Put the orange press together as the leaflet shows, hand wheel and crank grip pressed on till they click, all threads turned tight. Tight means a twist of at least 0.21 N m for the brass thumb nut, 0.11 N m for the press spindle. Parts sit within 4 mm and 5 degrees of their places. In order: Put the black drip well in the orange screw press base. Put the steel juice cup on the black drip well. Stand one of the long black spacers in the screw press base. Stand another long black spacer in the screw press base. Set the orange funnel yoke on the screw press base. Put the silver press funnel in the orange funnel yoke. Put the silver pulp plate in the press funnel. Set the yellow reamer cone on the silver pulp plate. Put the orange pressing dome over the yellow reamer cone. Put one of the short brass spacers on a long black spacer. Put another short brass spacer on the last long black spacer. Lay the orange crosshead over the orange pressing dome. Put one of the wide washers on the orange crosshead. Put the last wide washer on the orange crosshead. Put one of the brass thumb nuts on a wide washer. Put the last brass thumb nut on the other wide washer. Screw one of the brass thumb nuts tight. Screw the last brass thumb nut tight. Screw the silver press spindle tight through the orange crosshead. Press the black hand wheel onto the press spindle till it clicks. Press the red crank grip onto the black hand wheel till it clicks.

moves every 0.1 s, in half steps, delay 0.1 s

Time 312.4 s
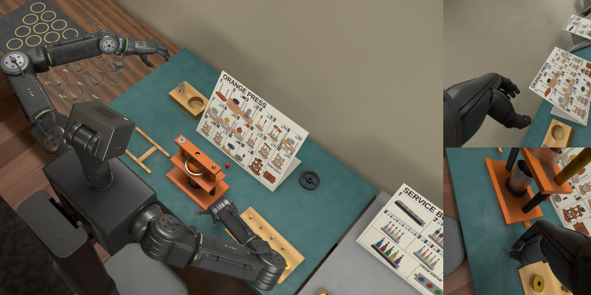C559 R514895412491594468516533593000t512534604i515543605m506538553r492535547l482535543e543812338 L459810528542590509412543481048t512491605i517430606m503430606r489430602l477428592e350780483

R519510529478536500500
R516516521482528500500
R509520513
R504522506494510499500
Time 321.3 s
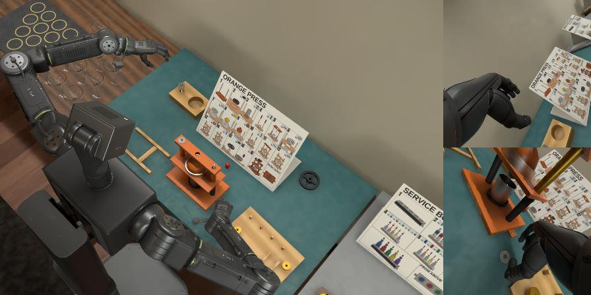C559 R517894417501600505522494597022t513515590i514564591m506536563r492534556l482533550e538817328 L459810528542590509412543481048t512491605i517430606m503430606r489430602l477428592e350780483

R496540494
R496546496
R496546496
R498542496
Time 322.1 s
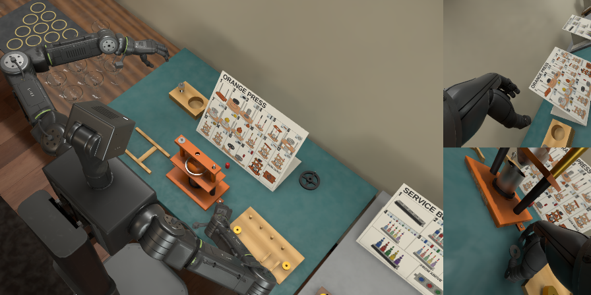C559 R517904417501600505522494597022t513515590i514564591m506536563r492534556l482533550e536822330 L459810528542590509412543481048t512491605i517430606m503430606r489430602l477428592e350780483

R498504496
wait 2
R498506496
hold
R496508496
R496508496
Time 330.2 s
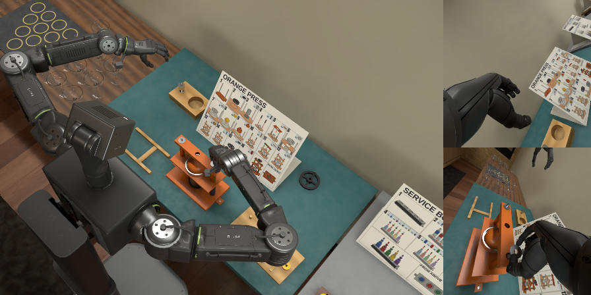C559 R510842442491600501470497595011t514522591i515554592m506537553r492536547l482535543e549790347 L459810527542590509412543481048t512491605i517430606m503430606r489430602l477428592e350780483

R500510496
R498508496
R498508496
R498508496
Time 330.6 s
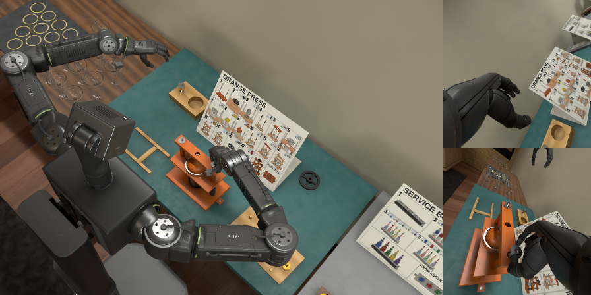C559 R511843442489599499470497596010t512523591i515554593m506537553r492536547l482535543e548790348 L459810527542590509412543481048t512491605i517430606m503430606r489430602l477428592e350780483

R498508496
R498508496
R496508496
R496512496
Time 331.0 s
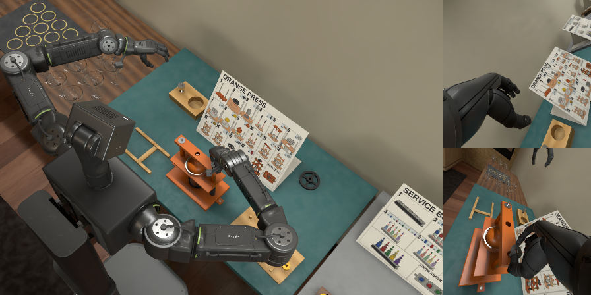C559 R511844442489599499471497596010t512523591i515554593m506537553r492536547l482535543e548790348 L459810527542590509412543481048t512491605i517430606m503430606r489430602l477428592e350780483

R496502496
hold
Rt501507497
hold
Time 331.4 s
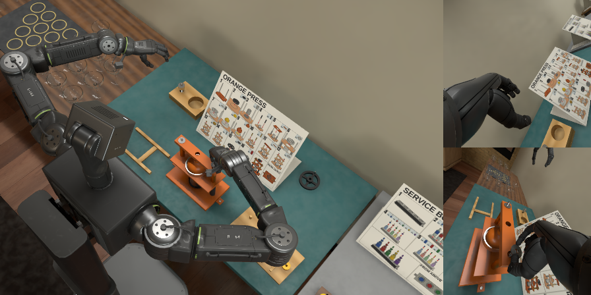C559 R511844442489599499471497596010t512523590i515555593m506537553r492536547l482535543e548791348 L459810527542590509412543481048t512491605i517430606m503430606r489430602l477428592e350779483

hold
hold
hold
R496498494504502496500
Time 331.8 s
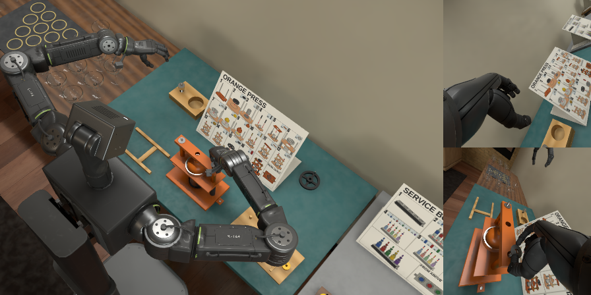C559 R511844442489599499470497596010t512523591i515554593m506537553r492536547l482535543e548791348 L459810527542590509412543481048t512491605i517430606m503430606r489430602l477428592e350780483

R496496494509502491500
R494492495513502487500
R494492495515500485500t502507496i501488493
hold
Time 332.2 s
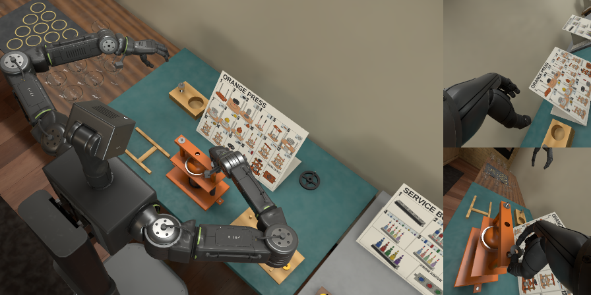C559 R511843442493600504471494596010t513523591i515554593m506537553r492536547l482535543e548791347 L459810527542590509412543481048t512491605i517430606m503430606r489430602l477428592e350780483

R494498495
hold
hold
hold
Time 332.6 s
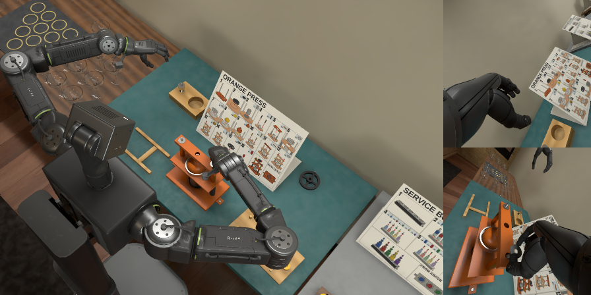C559 R510842442497600507471492595011t515522591i514554593m506537553r492536547l482535543e548791346 L459810527542590509412543481048t512491605i517430606m503430606r489430602l477428592e350780483

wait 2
R498504496500500502500
R497504494498500504500
R497506494499500506500
R497508492497500508500
R497508494497500508500
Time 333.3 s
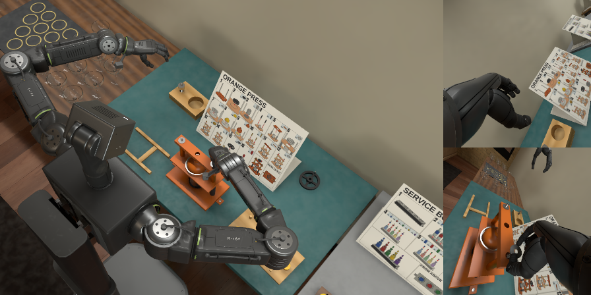C559 R510842442495600507471492595011t515522591i514554593m506537553r492536547l482535543e548791345 L459810527542590509412543481048t512491605i517430606m503430606r489430602l477428592e350780483

R498508496
R496508496
R496508498
R496508498
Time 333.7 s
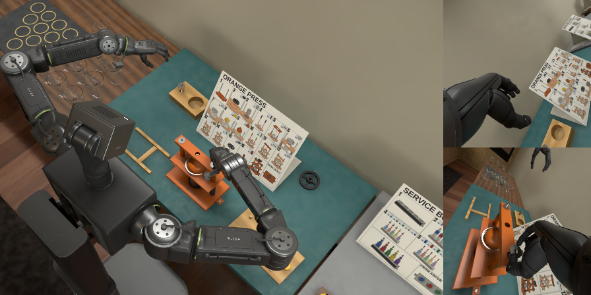C559 R510843441491599506471492595011t515522591i514554593m506537553r492536547l482535543e548791345 L459810527542590509412543481048t512491605i517430606m503430606r489430602l477428592e350780483

R496508498t498508496
R496508496
R498508496
R498512496
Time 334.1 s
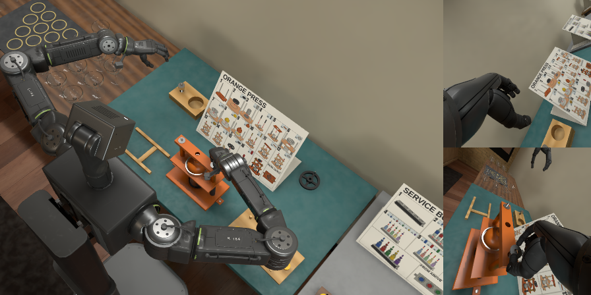C559 R510844442491599506471492595011t514522591i514554592m506537553r492536547l482535543e548792346 L459810527542590509412543481048t512491605i517430606m503430606r489430602l477428592e350780483

R498514496
R496516496
R496518496
R496518496
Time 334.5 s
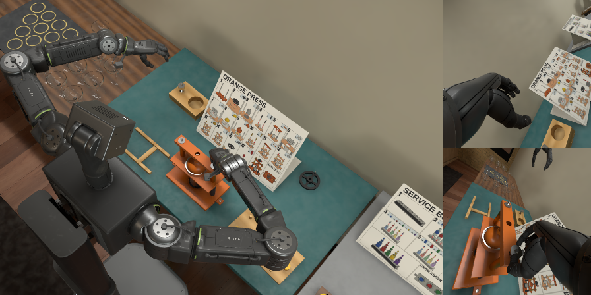C559 R510846442491599506471492595011t513522591i514554592m506537553r492536547l482535543e548792346 L459810527542590509412543481048t512491605i517430606m503430606r489430602l477428592e350780483

R496520496
R496516496
hold
hold
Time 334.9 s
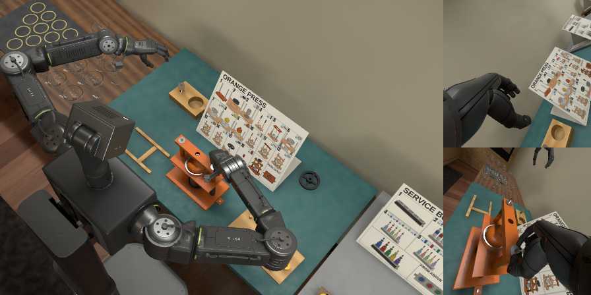C559 R510848442491599506471492595011t513522591i515554592m506537553r492536547l482535543e548794346 L459810527542590509412543481048t512491605i517430606m503430606r489430602l477428592e350780483

R496502496
hold
hold
hold
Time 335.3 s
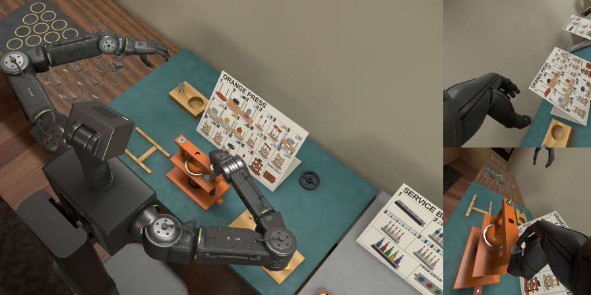C559 R510848442491599506471492595011t513522591i514554592m506537553r492536547l482535543e548794346 L459810527542590509412543481048t512491605i517430606m503430606r489430602l477428592e350779483

hold
hold
R498500496t500505497i501494497
Rt500501500i500499500
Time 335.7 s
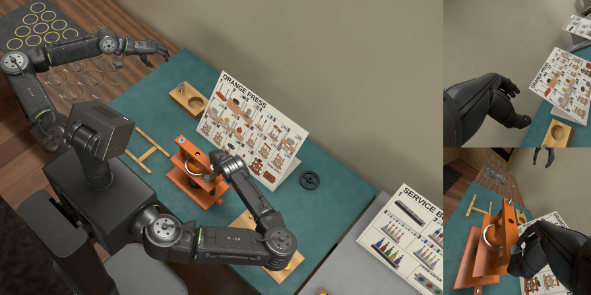C559 R510848442491599506471492595011t513522591i514554592m506537553r492536547l482535543e548794346 L459810527542590509412543481048t512491605i517430606m503430606r489430602l477428592e350780483

Rt500499500i500501500
Rt500498500i500502500
Rt500497500i500503500
Rt500494500i499508500m500499504r500500502l500499503
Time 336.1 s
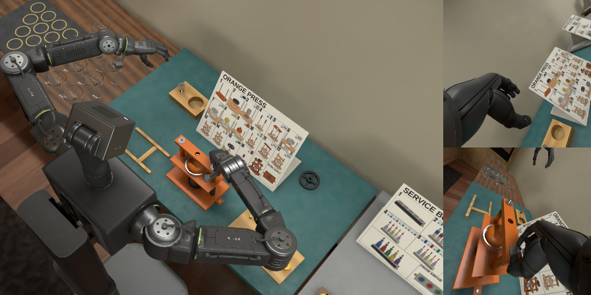C559 R511848442491599506471492595012t513521591i515555592m506537553r492536547l482535543e548794346 L459810527542590509412543481048t512491605i517430606m503430606r489430602l477428592e350780483

R496502494t500495499i499507499m500499506r500499503
Rt500497499m500499506r500498504l500499505
Rm500500505r500499504
Rt501500500m500500504r500500503
